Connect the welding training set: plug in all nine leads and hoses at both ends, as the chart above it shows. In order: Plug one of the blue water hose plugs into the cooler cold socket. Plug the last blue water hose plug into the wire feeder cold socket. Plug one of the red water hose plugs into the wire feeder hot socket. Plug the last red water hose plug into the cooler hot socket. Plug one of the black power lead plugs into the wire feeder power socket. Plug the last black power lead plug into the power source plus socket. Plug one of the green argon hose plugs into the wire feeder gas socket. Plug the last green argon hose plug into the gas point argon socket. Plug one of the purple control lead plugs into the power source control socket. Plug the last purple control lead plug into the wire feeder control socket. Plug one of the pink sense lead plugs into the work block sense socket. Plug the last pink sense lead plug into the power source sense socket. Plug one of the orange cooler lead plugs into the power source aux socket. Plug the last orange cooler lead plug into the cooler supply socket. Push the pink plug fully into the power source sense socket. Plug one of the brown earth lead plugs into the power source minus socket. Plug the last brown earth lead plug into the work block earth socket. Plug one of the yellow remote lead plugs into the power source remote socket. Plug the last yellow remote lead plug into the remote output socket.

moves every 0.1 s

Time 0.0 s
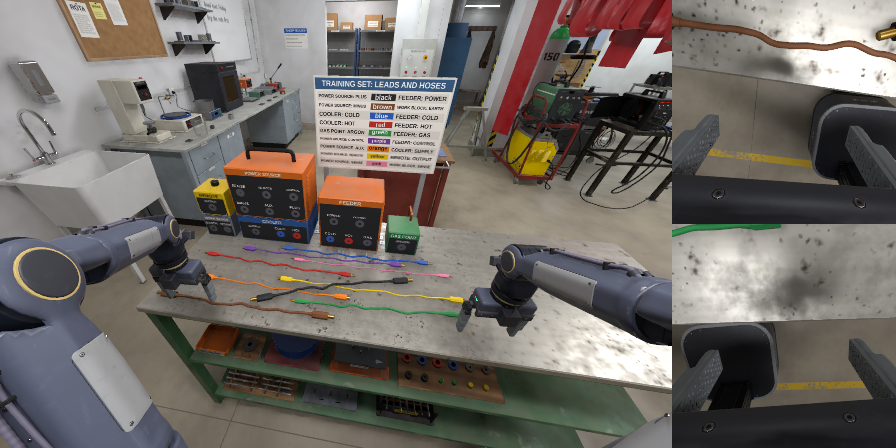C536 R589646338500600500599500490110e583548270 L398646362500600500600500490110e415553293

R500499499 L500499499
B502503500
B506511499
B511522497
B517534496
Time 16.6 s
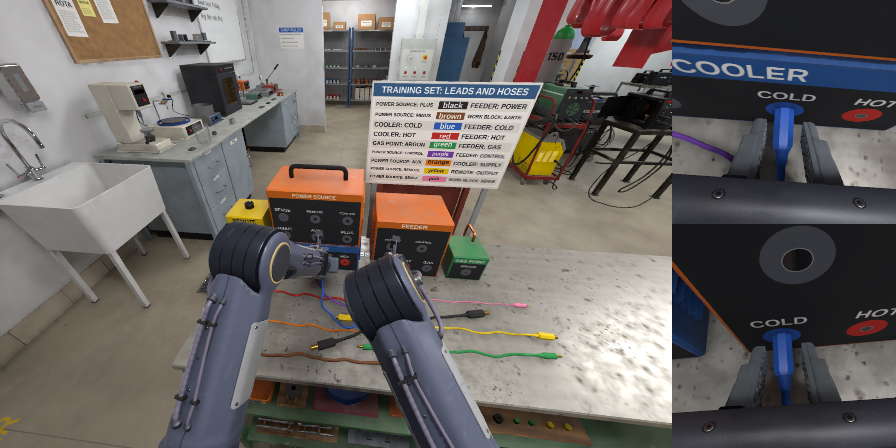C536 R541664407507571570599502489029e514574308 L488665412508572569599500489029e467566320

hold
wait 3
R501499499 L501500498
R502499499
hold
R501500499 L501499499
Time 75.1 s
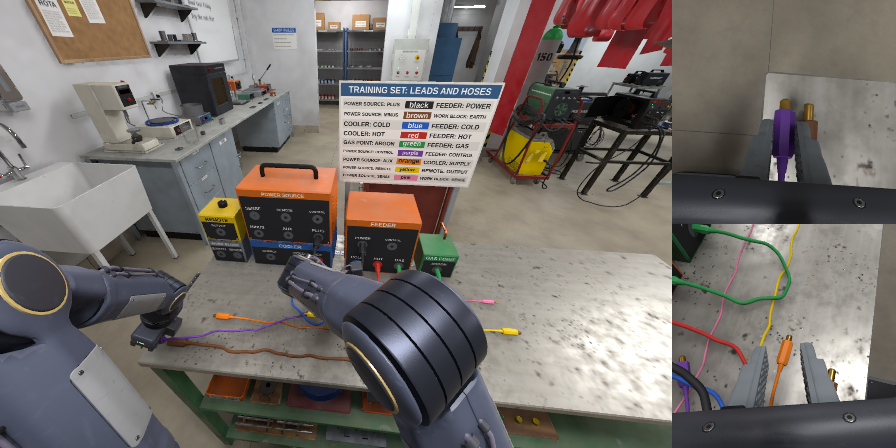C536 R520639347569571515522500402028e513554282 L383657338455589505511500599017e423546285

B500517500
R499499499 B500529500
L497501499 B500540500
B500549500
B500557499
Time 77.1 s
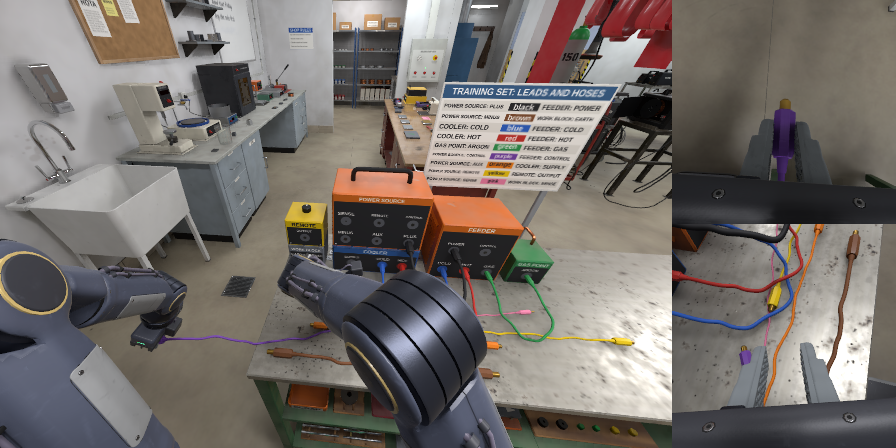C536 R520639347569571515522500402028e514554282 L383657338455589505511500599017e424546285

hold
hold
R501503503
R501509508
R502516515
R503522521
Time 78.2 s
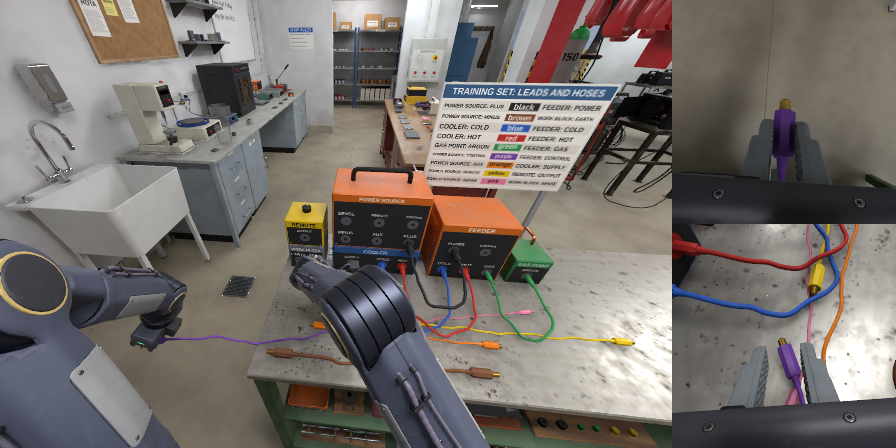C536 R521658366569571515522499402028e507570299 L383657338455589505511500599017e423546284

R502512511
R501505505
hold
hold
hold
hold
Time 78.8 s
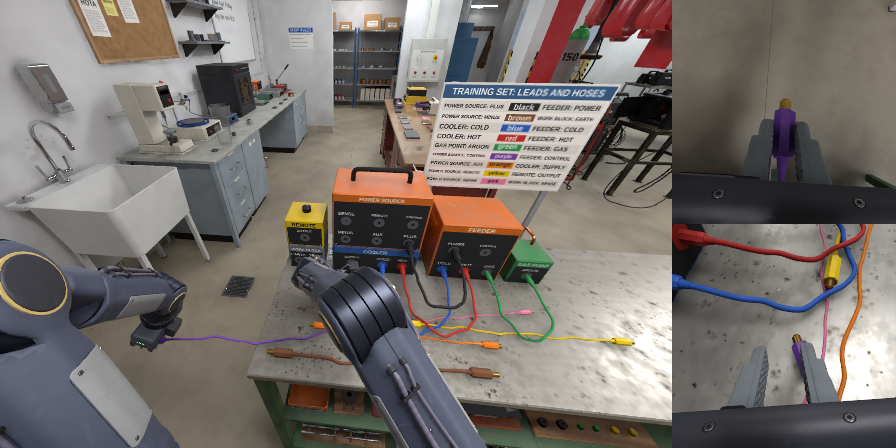C536 R521661370569571516522500403028e506573302 L383657338455589505511500599017e423546284

R503501497500497500500
R504504495500493500500
R506508492500488500500
R507511490500485500500
R507513490500486500500
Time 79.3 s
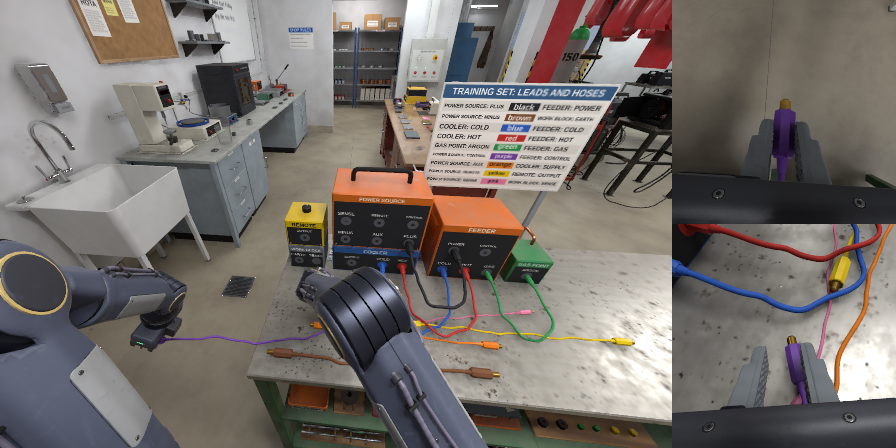C536 R523665367566570526537500407028e506570298 L383657338455589505511500599017e423546285

R505515492500490501500
R503516495
R502515498500498500500
R501512499
R501508499
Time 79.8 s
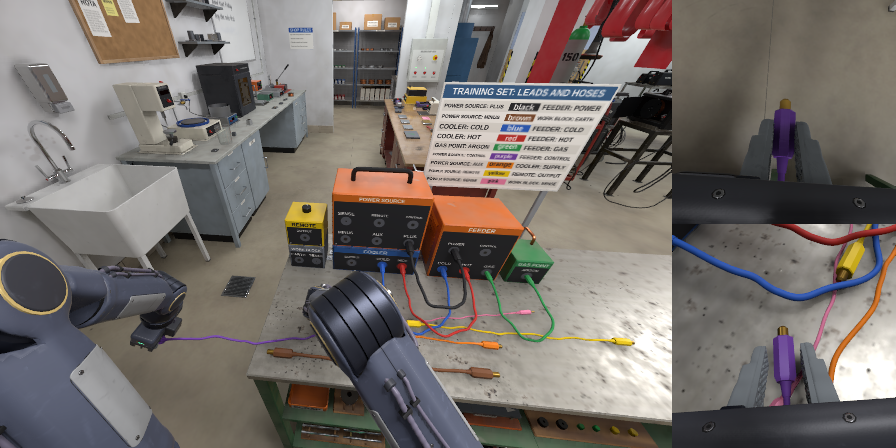C536 R524673365563571533546500411028e504571298 L383657338455589505511500599017e424546285

R501503499
hold
R501501499500500500473
hold
hold
hold
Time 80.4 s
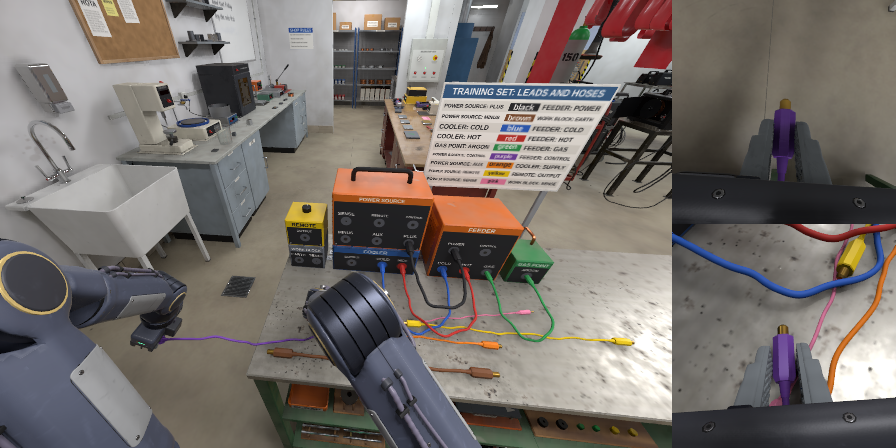C536 R525673365563570532546500411021e503572298 L383657338455589505511500599017e424546285

hold
hold
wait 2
R501495499 L501504499
R501487499 L501509499
R501475499 L501510499
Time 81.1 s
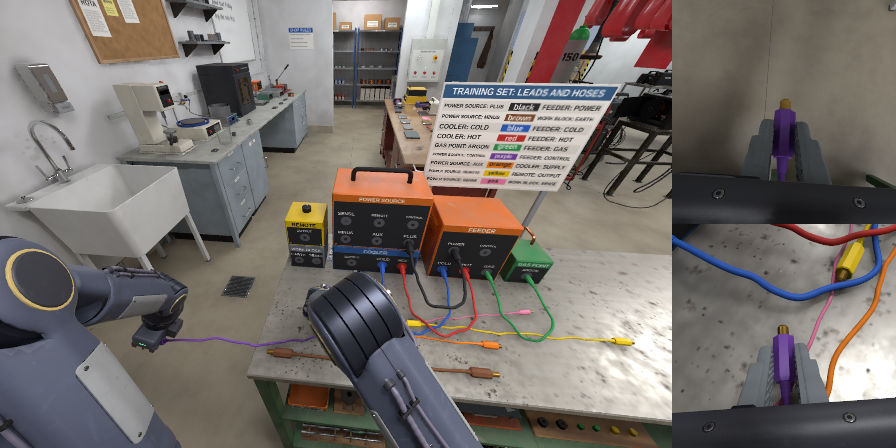C536 R525671365563571533546500411017e504570297 L383659338455589505511500599017e424547286

R501465499
R501455499e520476488 L501493498
R501448499 L501481498
R501444499 L501468499
R502444499 L501459500
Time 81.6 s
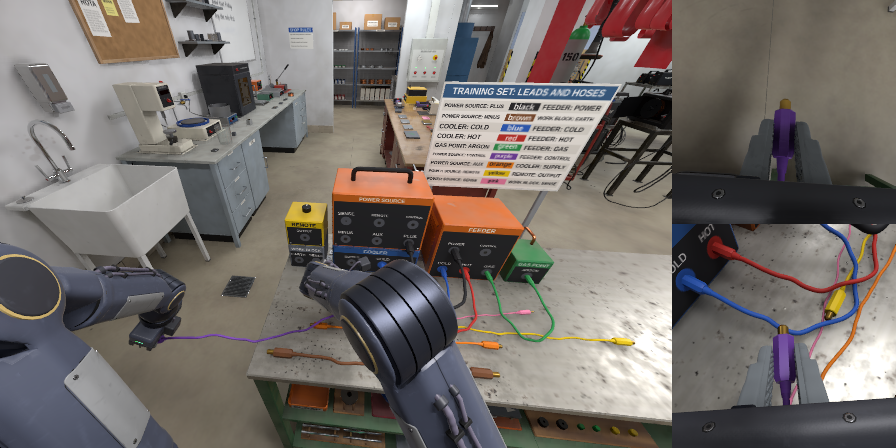C536 R525651365563571533546500411017e514558290 L383656338455589505511500599017e423546281

R504447500 L504456501500501500500
R507454500500499500500 L508460502500502500500
R513463502500497500500 L517465507501505501500
R520474504501495500500 L527472512501508502500
R528486506501493499500 L537479517502511502500
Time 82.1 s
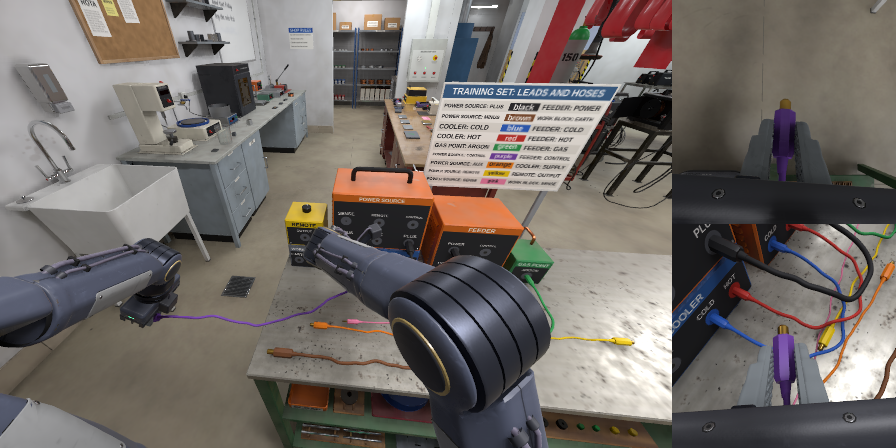C536 R530626366561571535550500413017e525549283 L390635341454589509518499598017e422543268

R533495508501491499500 L544485520502513502500
R535500508501490499500 L550488522503515502500
R535501508501490500500 L552489522503516502500
R534501507501491500500 L552489522503515502500
R533501507501491500500 L552489521502515502500
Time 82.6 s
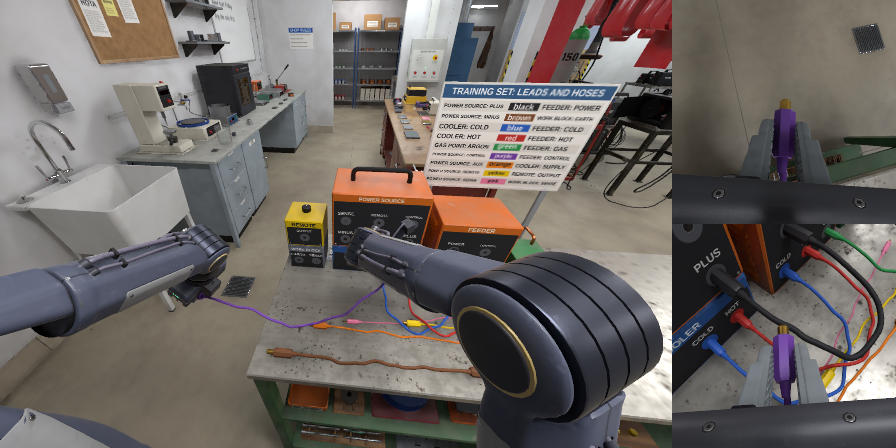C536 R547625371555570546564501423017e536545280 L414628353455586525543496590017e423543270

R533501507501491499500 L553489521502515502500
R532501506501490500500 L554489520503515502500
R531501505501491500500 L553489519503514501500
R530501505501491500500 L553489519503514501500
R529502505500491499500 L553489519502514502500
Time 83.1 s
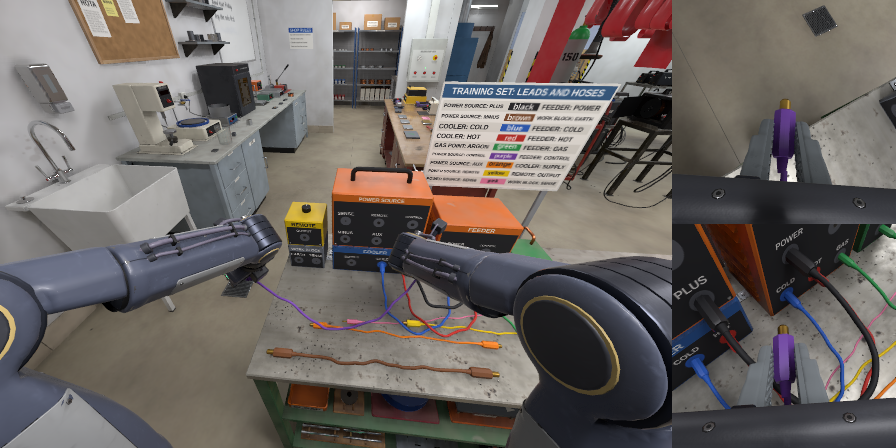C536 R561626374548569555575501434017e547543277 L439623363461583538563494577017e429543278

R528501504501491499500 L553489518502514502500
R528501504501491500500 L553489516503514502500
R527500503501491500500 L554489515503514501500
R527501503501492500500 L554489515503514501500
R527501503501492499500 L554489516503514502500
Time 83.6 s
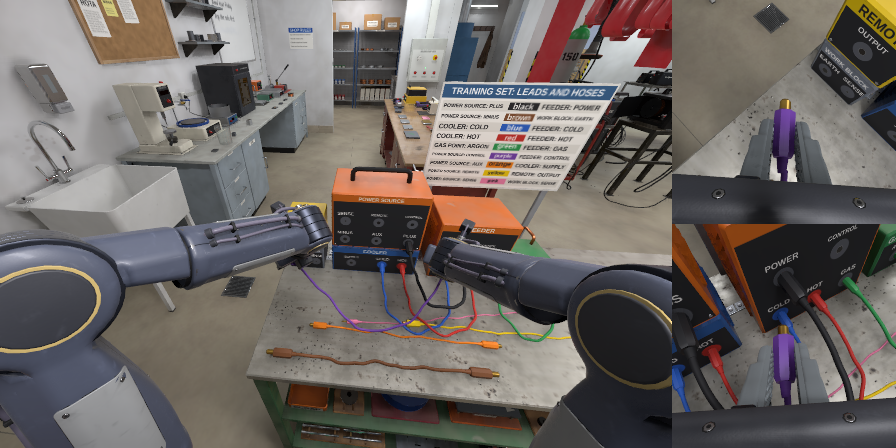C536 R577627377538568563585501448017e556543276 L470617373470580552582494556017e439543287

R526501503501492499500 L554490515503513502500
R525501502500491500500 L555490513502513501500
R525501502500491500500 L554489512502514501500
R526500502501492500500 L555489512503514502500
R524501501501492500500 L555490512503513502500
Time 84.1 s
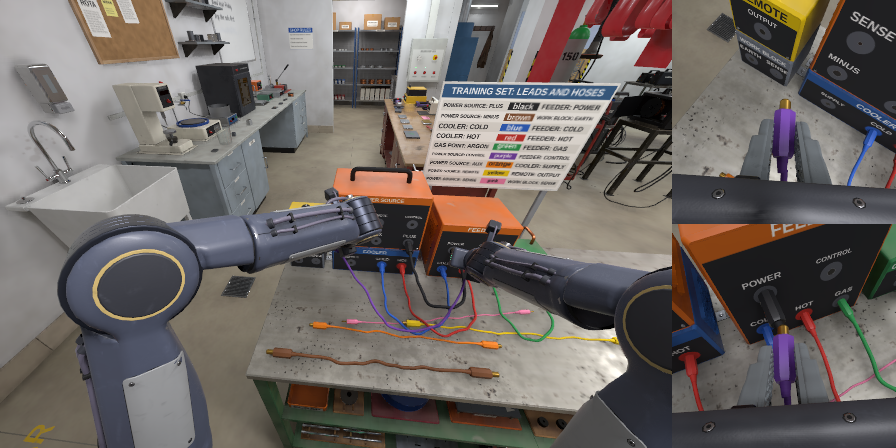C536 R590628379529567568592501461017e566544275 L496612380480577560593495537017e452546296

R524501501501492499500 L556490511503513501500
R523500501501492499500 L554490509502513501500
R523500500500491499500 L553489509502513501500
R521500500500492500500 L547491507502512501500
R518500499501494500500 L540492506503510501500
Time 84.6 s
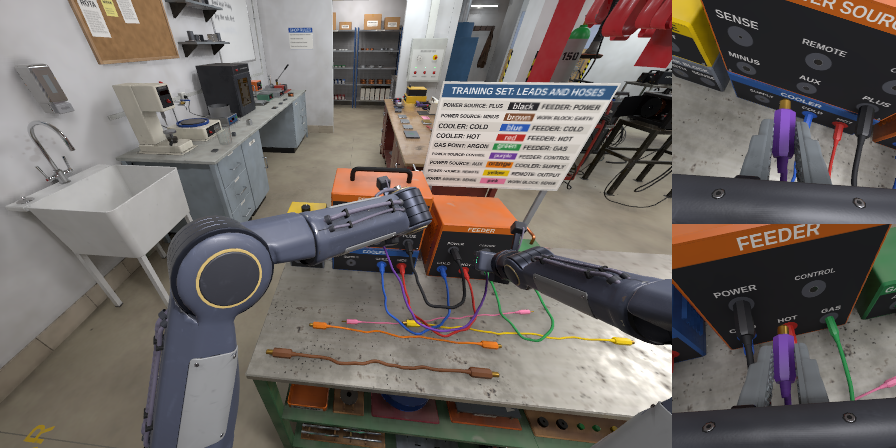C536 R603629380518566573597501476017e583548271 L527607386494574567599497512017e467552303

R511500499501496500500 L529494504502507501500
R506499499500497499500 L517496502501504500500
R502499499500498499500 L507497501501503500500
R500499499 L501498500
L499499499500500500500
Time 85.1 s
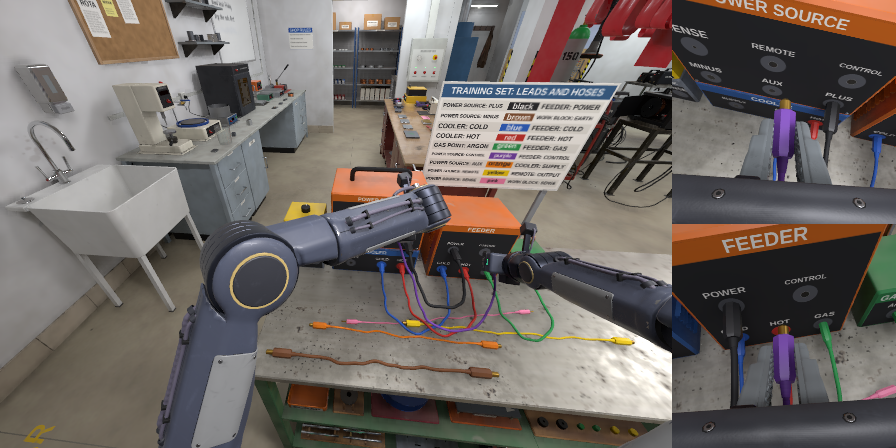C536 R607629380515565574598500481017e588551270 L536606388498573569600499504017e472555304

hold
hold
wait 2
R498498499 L497499499
R497498499 L496499499
L496499499
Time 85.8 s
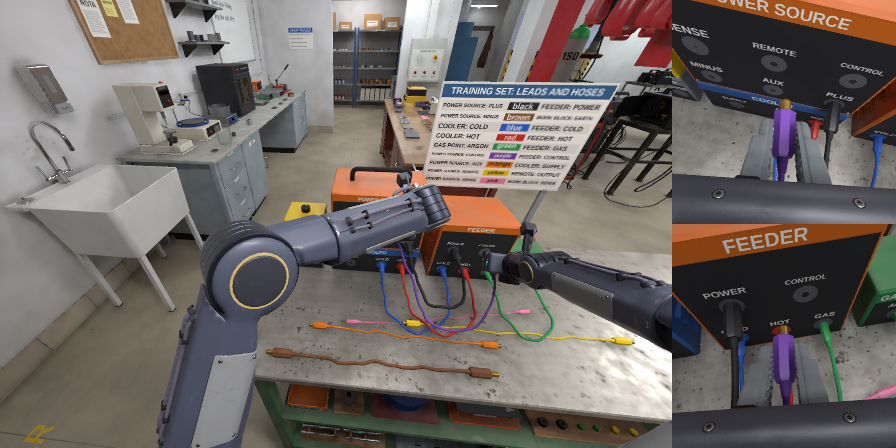C536 R607629380515565574598500480017e588550270 L536606388498573568600499505017e472555304

hold
hold
hold
B500497500
B500485500
B500472500
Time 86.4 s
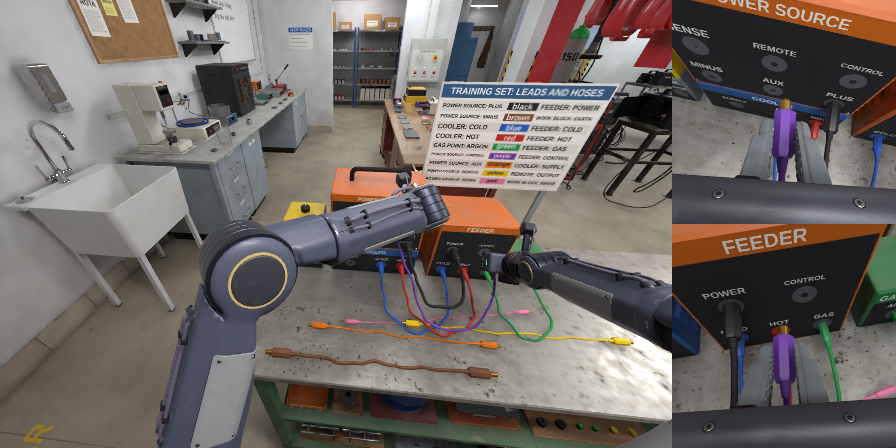C536 R607629380515565574598500480017e590550269 L536606387498573568600498505017e473554304

L503499498 B499465501
B499470501
B500483500
hold
R493497500
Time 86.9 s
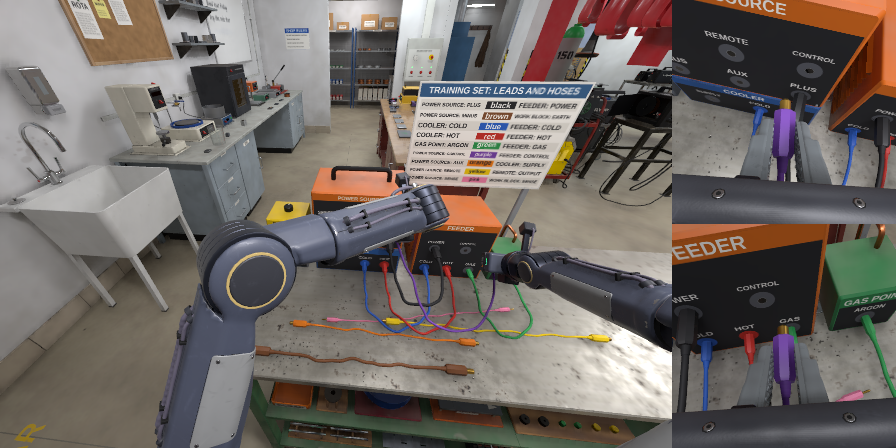C536 R606629380514565574598500481017e587550270 L535606388498573568600499505017e470554304

hold
hold
hold
hold
hold
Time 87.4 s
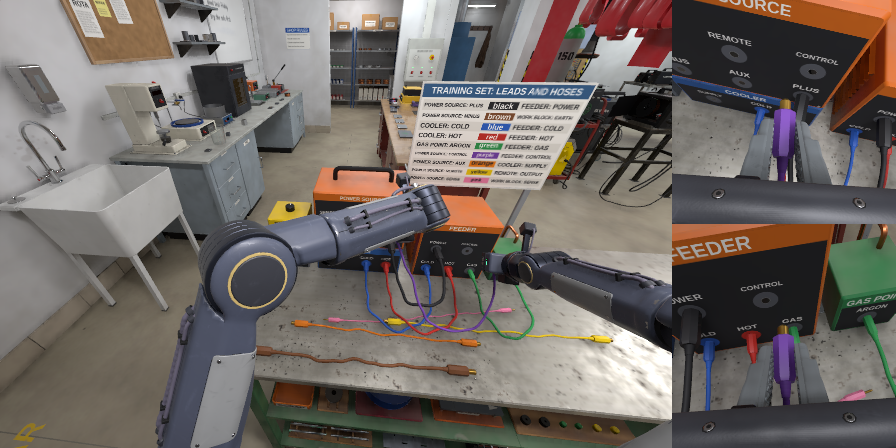C536 R607629380515565574598500480017e588550270 L536606387498573568600499505017e472554304

hold
hold
hold
R498503501500499500500 L501503501500501500500
R497508504500498500500 L503508503501503500500
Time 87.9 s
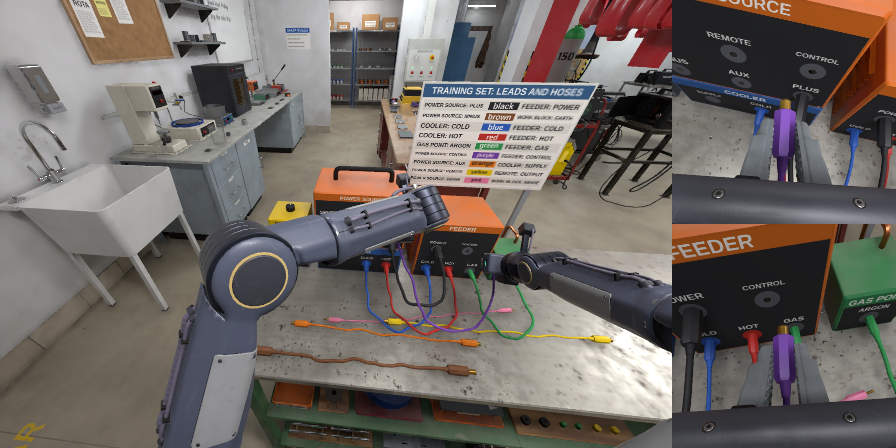C536 R606631381514566574598500481017e588551270 L536607388499573568600499504017e472555304

R496514508500497500500 L506515505501505500500
R494519510501496499500 L508520507501507501500
R494521510501495499500 L510522508501508501500
R494521510500495499500 L510521508501507501500
R496516508500496500500 L508516506501505500500
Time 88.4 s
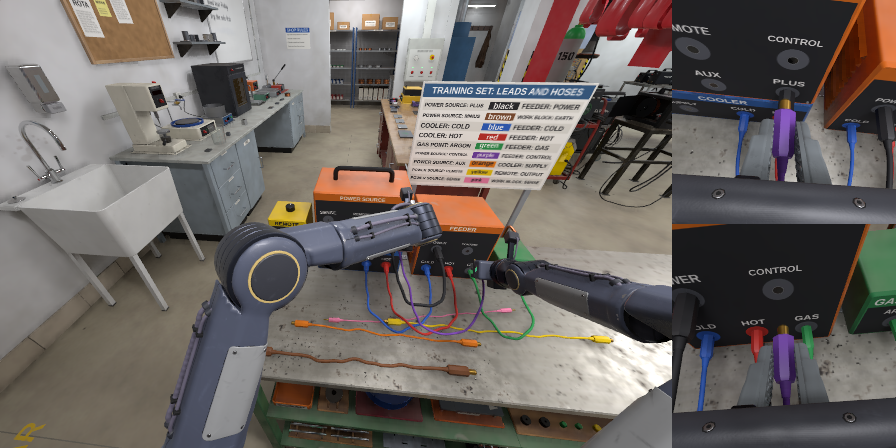C536 R604641386509565575599499489017e592556278 L542618392506572569600500492017e474558308

R495511505 L505511503501504500500
L501505501
R497500500
hold
hold
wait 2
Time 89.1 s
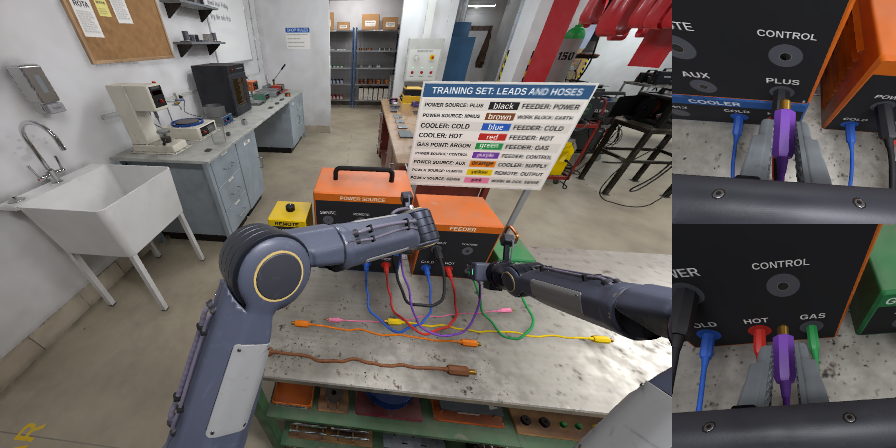C536 R603643387508565576600500490017e593557280 L542620393507571570599500489017e475559309

R500498503500500499500 L499498503
R501497508 L499497508
R501497514 L499497515499500500500
R502497518499500499500 L499496519
R502497518 L500497518
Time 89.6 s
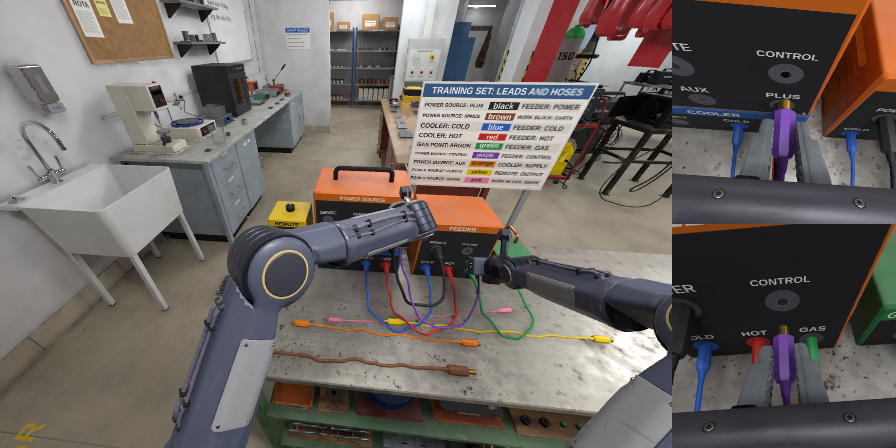C536 R605643393508566575600498490017e594560284 L543619399507572569599500489017e476562312

R501496516 L500497516
R501497513 L500498513
R501498511 L500498511
R500498512 L500499511
R500499512 L500499512
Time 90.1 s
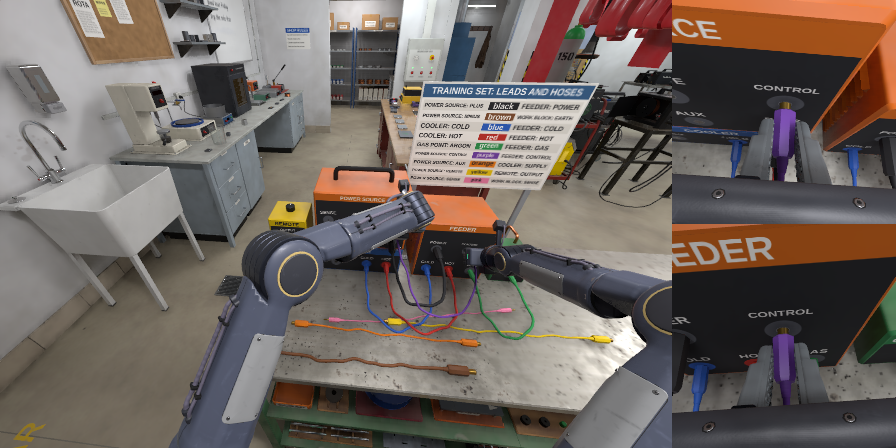C536 R606642400508566574600498490017e595563289 L543618406507572569599501489017e479567317

R500499512 L500499512
R500499512 L500499512
R500499511 L500499511
R500499508 L500499508
hold
hold
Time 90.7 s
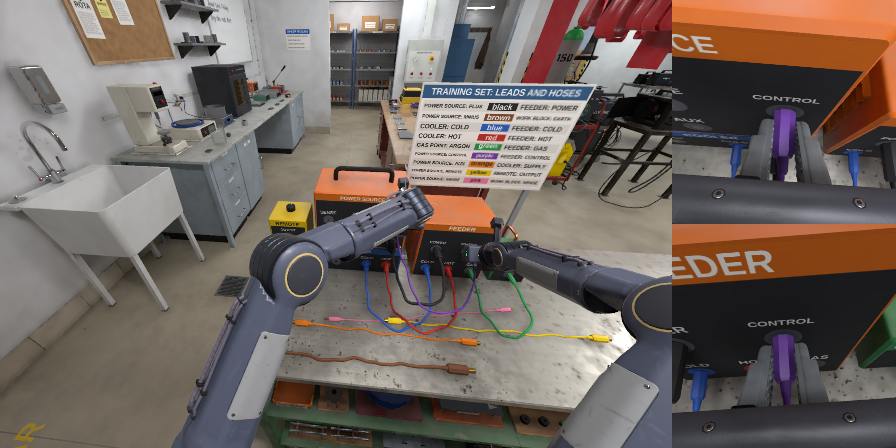C536 R606642403508567574600498490017e596565292 L544618409507573568599501489017e480570319

R500499505 L500499505501501499500
R499499502 L500499502
R499499499501500499500 L499499499501500500500
R499499497500500499500 L499499497500500500500
R499499497 L499499496
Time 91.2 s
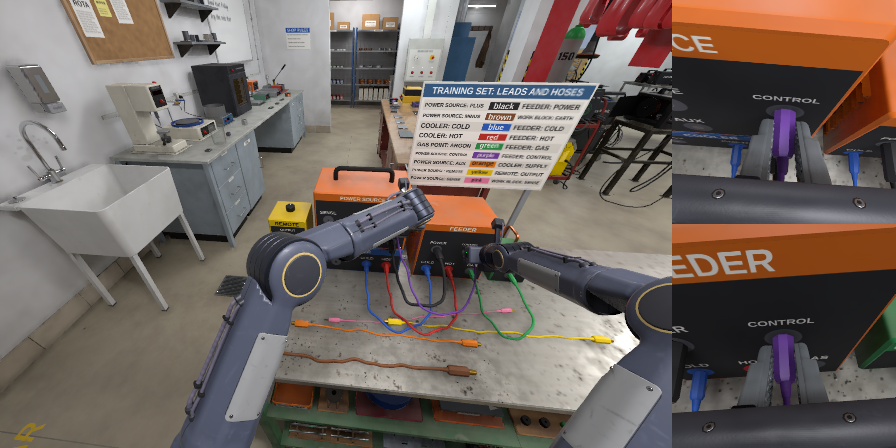C536 R606642401509566574600497490017e595564289 L543618407507573568599501489017e479568317

hold
hold
R499499497499500500514 L499499497500500500514
hold
hold
R499499497500500500500
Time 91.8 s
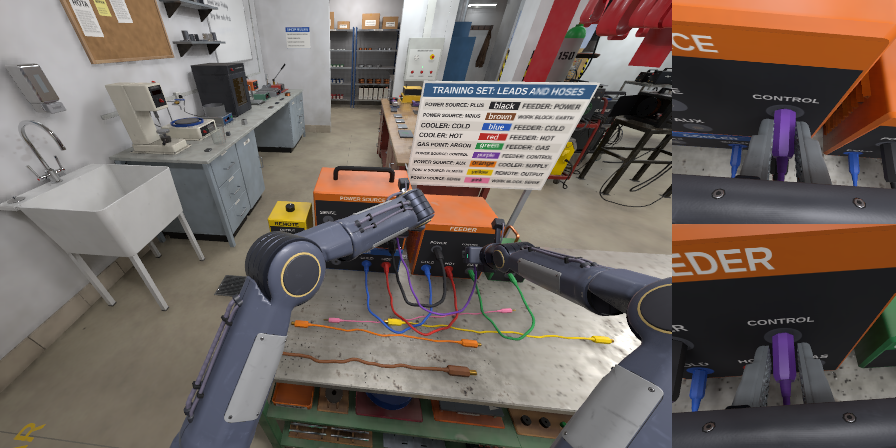C536 R606642400509567574600497490030e595564289 L543618407507572569599501489017e479568316

L499499496
hold
R498499499
hold
hold
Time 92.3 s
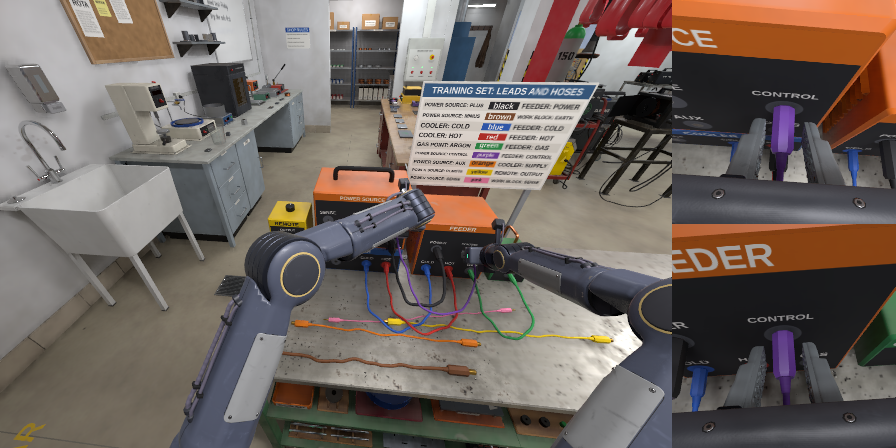C536 R606642400509567574600498491031e595563289 L543618406507573568599501489031e479568316

hold
R499494496 L498494496
R499489491 L497489492
R503482485500503500500 L492482487500497500500
R508478480500506500500 L487478483500494500500
R514475475500509500500 L479474480500491500500
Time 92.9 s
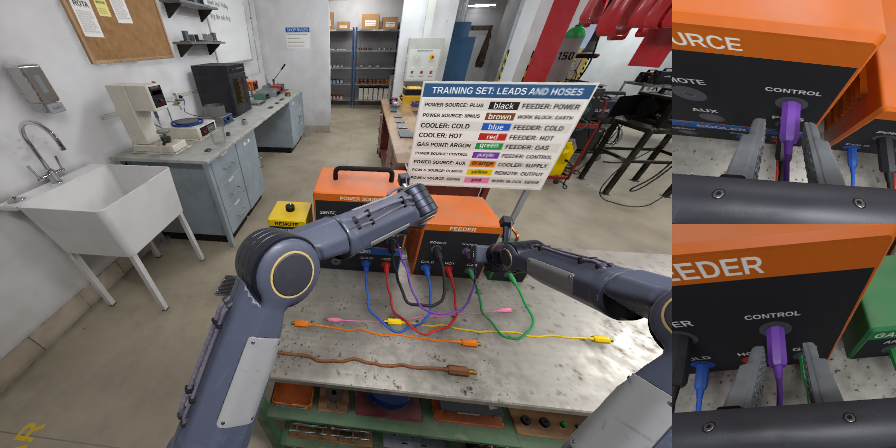C536 R607637396511567574599498488031e593558283 L541613403505573568600501492031e477563313

R521475472500512500500 L471475479500487500500
R526477471500516501500 L465480478500484500500e488484485
R527484472499518501500 L464489478500482500497e490487487
R524491474499518501500 L466499480500481501500e494490488
R520496475500518500500 L469509480500481501500e499493491
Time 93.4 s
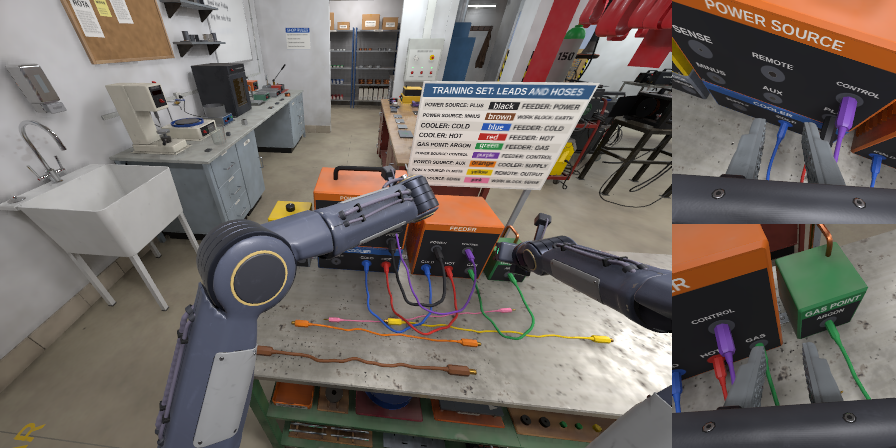C536 R620626381530568567592499460031e584550274 L525604392485573567598501521031e471555305

R517501475500519500500e483492500 L471519479500480501500
R512504476500519501500 L473524478501480500500
R510506475500519501500 L476527478501481500500
R509505475500519500500 L477528476500481500500
R508506473500519500500 L477529474500481500500
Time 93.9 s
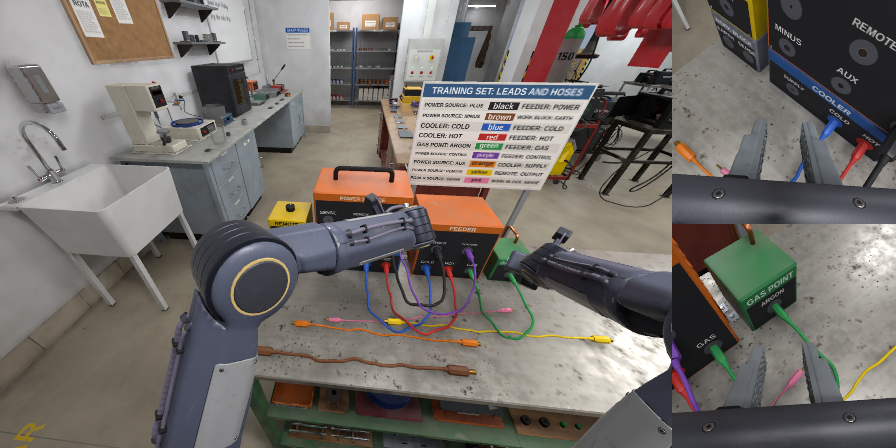C536 R627628369548568555575500434031e576546274 L512615382464572560586501551028e473553301

R506506472500519501500 L478528473500481501497
R505506470499519501500 L479529471500481501500
R504506469500519501497 L481529470500481500496
R502506468500519500500 L482529468500481500500
R500506467500519500500 L483528467500481500500
